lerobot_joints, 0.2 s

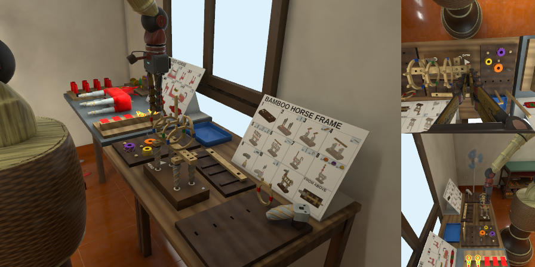R joints -9 0 36 105 1 38 6, 483 75 982, -1 1 -100, -3 100 1, 5. Torso joints 251. Base. Camera 109 -818 1320, 48 77 -42, 86 -52 2
{"j1.pos": -8.9, "j2.pos": 0.5, "j3.pos": 36.2, "j4.pos": 105.2, "j5.pos": 0.8, "j6.pos": 38.3, "j7.pos": 6.4, "grip.pos": 4, "t1.pos": 251.4, "forward.pos": 0.0, "left.pos": 0.0, "turn_left.pos": 0.0}

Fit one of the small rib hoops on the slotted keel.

{"j1.pos": -8.9, "j2.pos": 0.9, "j3.pos": 36.7, "j4.pos": 105.1, "j5.pos": 0.8, "j6.pos": 37.4, "j7.pos": 6.3, "grip.pos": 0, "t1.pos": 251.4, "forward.pos": 0.0, "left.pos": -0.1, "turn_left.pos": 0.0}
